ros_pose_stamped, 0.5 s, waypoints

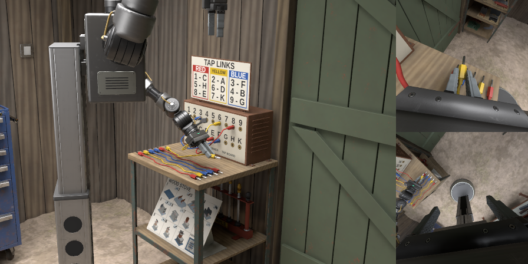R 378 -77 1444, 0 0 -100, 0 -100 0, 110. L 466 317 887, 52 -56 -65, -74 -67 -1, 17. Base. Camera 0 -1576 1510, 20 94 -26, 98 -21 2
right_pose: {position: {x: 0.3778, y: -0.0768, z: 1.4441}, orientation: {x: -1.000, y: 0.000, z: 0.001, w: 0.000}}
right_gripper: {position: 0.1100}
left_pose: {position: {x: 0.4665, y: 0.3167, z: 0.8872}, orientation: {x: 0.829, y: -0.368, z: 0.386, w: 0.168}}
left_gripper: {position: 0.0173}
base: {forward: 0.0000, left: 0.0000, turn_left: 0.000}

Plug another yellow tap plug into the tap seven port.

right_pose: {position: {x: 0.3786, y: -0.0773, z: 1.4438}, orientation: {x: -1.000, y: 0.000, z: 0.000, w: 0.000}}
left_pose: {position: {x: 0.4546, y: 0.3551, z: 0.9856}, orientation: {x: 0.890, y: -0.170, z: 0.415, w: 0.079}}
left_gripper: {position: 0.0000}
base: {forward: 0.0001, left: 0.0000, turn_left: -0.001}
